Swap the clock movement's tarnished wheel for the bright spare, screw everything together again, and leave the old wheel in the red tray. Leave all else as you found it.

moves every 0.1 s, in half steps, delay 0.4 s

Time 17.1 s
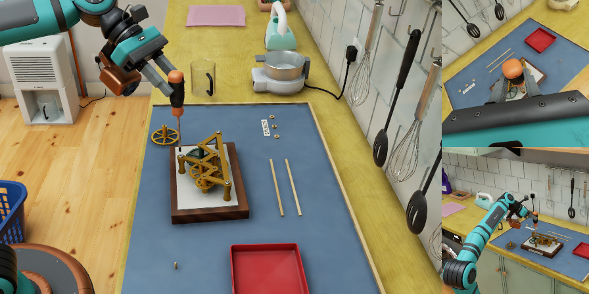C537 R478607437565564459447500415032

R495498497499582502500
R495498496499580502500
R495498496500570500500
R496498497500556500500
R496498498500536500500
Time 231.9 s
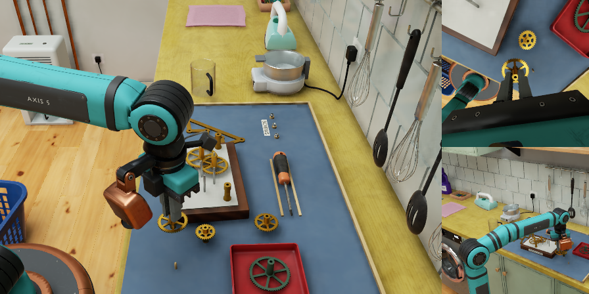C537 R478645392500600500573500432012

R538500640
R535504631
R528512603
R519518570
R509516536
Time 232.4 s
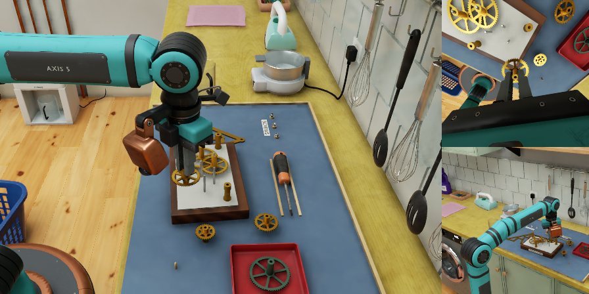C537 R485638416500600499573500432012

hold
R498502504
hold
hold
R497504500
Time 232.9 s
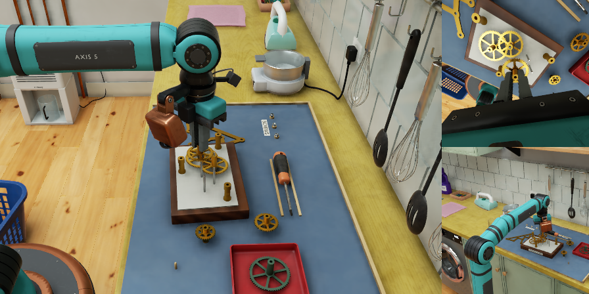C537 R490640433500600500573500432012

R499508499
R499510499
hold
R499502501
R499500501
R499500501
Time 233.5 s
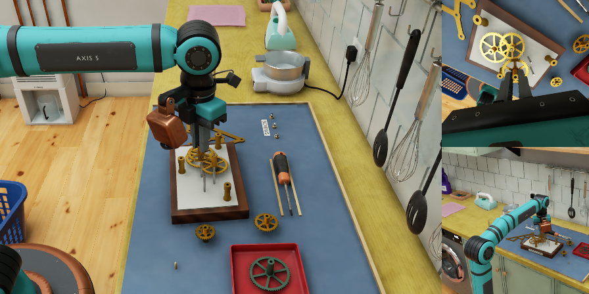C537 R490642434500600500573500432012

R497502500
hold
hold
hold
R497514500
